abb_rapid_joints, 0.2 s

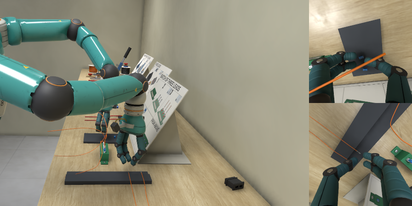R joints 78 41 -56 80 72 -93 -80, 549 -142 50, 0 -1 -100, -65 76 0, 11, tips 0 -15 145, 12 14 147, -12 14 147. L joints 106 54 -106 97 101 -59 -46, 476 160 36, -6 -4 -100, 26 96 -5, 16, tips 0 17 130, 12 -16 130, -12 -16 131. Torso joints 451. Base. Camera 421 -1019 435, 21 95 -22, 98 -19 9
T_ROB_R: MoveAbsJ [78.3,41.1,-56.4,80.0,71.5,-92.9,-79.6], vmax, fine, tool0;
T_ROB_R: g_MoveTo 11.3;
T_ROB_R: Set_thumb [0.0,-14.8,145.0];
T_ROB_R: Set_index [11.5,13.8,146.8];
T_ROB_R: Set_middle [-11.5,13.5,146.6];
T_ROB_L: MoveAbsJ [105.5,54.5,-106.3,97.4,100.8,-59.0,-45.6], vmax, fine, tool0;
T_ROB_L: g_MoveTo 15.8;
T_ROB_L: Set_thumb [0.0,17.0,129.8];
T_ROB_L: Set_index [11.5,-16.0,130.2];
T_ROB_L: Set_middle [-11.5,-15.8,130.6];
Set_torso [451.2];
Set_base [0.0,0.0,0.0];

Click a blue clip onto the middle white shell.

T_ROB_R: MoveAbsJ [78.2,41.0,-56.4,80.0,71.5,-92.8,-79.7], vmax, fine, tool0;
T_ROB_R: g_MoveTo 11.1;
T_ROB_R: Set_index [11.5,13.7,146.8];
T_ROB_R: Set_middle [-11.5,12.9,146.9];
T_ROB_L: MoveAbsJ [105.3,54.2,-106.4,97.2,100.7,-58.9,-45.4], vmax, fine, tool0;
T_ROB_L: Set_thumb [0.0,16.8,129.7];
T_ROB_L: Set_index [11.5,-16.5,130.3];
T_ROB_L: Set_middle [-11.5,-16.3,131.1];
Set_base [0.0,0.1,0.0];
